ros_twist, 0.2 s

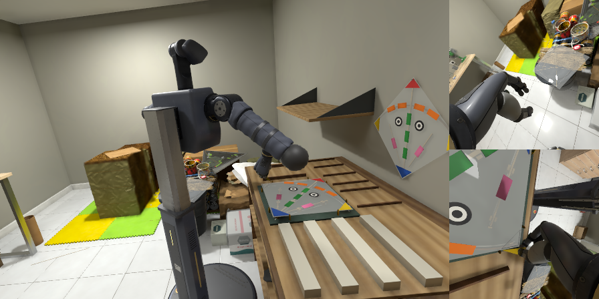R 328 -218 935, 57 34 -75, -81 11 -57, 0, tips 15 41 124, 16 52 125, 7 45 63, -10 43 56, -22 42 51. L 400 439 1064, 0 0 -100, 0 -100 0, 33, tips 15 -23 125, 24 -71 126, 6 -71 125, -10 -40 66, -21 -39 59. Base. Camera -640 -823 1427, 71 65 -27, 65 -76 -11

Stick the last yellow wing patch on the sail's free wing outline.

right_twist: {linear: {x: -0.006, y: -0.008, z: -0.011}, angular: {x: 0.00, y: 0.00, z: 0.00}}
right_gripper: {position: 0.000}
right_thumb: {thumb_x: 0.000, thumb_y: 0.000, thumb_z: 0.000}
right_index: {index_x: 0.000, index_y: 0.000, index_z: 0.000}
right_middle: {middle_x: 0.000, middle_y: 0.000, middle_z: 0.000}
right_ring: {ring_x: 0.000, ring_y: 0.000, ring_z: 0.000}
right_little: {little_x: 0.000, little_y: 0.000, little_z: 0.000}
left_twist: {linear: {x: 0.000, y: 0.000, z: 0.000}, angular: {x: 0.00, y: 0.00, z: 0.00}}
left_gripper: {position: 0.033}
left_thumb: {thumb_x: 0.000, thumb_y: 0.000, thumb_z: 0.000}
left_index: {index_x: 0.000, index_y: 0.000, index_z: 0.000}
left_middle: {middle_x: 0.000, middle_y: 0.000, middle_z: 0.000}
left_ring: {ring_x: 0.000, ring_y: 0.000, ring_z: 0.000}
left_little: {little_x: 0.000, little_y: 0.000, little_z: 0.000}
cmd_vel: {linear: {x: 0.000, y: 0.000}, angular: {z: 0.00}}
